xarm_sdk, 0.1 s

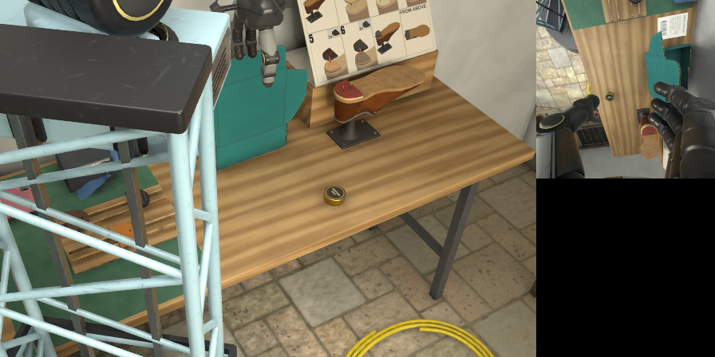R 600 -90 374, 1 0 -100, 90 44 1, 88, tips 0 -57 176, 30 55 179, 0 55 179, -30 54 178. Base. Camera -554 -277 1095, 74 10 -67, 16 -99 2
arm.set_servo_cartesian([599.7, -89.7, 373.7, 179.5, 0.5, 116.4])
arm.set_gripper_position(493)
arm.move_thumb(0.0, -57.0, 176.0)
arm.move_index(30.3, 54.6, 178.5)
arm.move_middle(0.0, 54.7, 178.5)
arm.move_ring(-30.3, 54.4, 178.3)
base.move(0.0, 0.0, 0.0)

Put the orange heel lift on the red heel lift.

arm.set_servo_cartesian([567.4, -58.4, 362.1, 180.0, 0.3, 128.0])
arm.set_gripper_position(495)
arm.move_thumb(0.0, -57.4, 176.0)
arm.move_index(30.3, 54.1, 178.5)
arm.move_middle(0.0, 54.2, 178.5)
arm.move_ring(-30.3, 54.1, 178.3)
